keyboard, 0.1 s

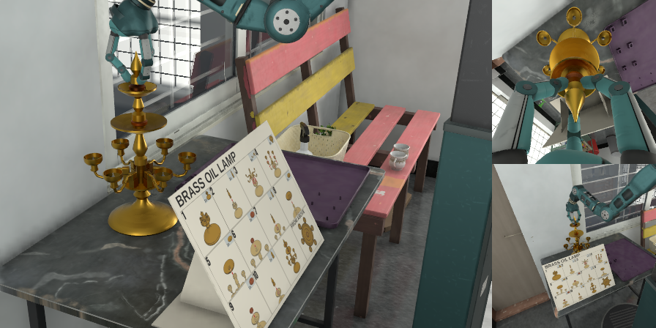R -225 369 1311, 0 100 0, 99 0 10, 21, tips 0 -18 150, 17 10 151, -16 9 150. Base. Camera 718, 1 40 92, 100 -3 0

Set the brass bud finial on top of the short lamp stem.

> x15 thumb -1 -10 6 index 13 8 14 middle -12 6 12
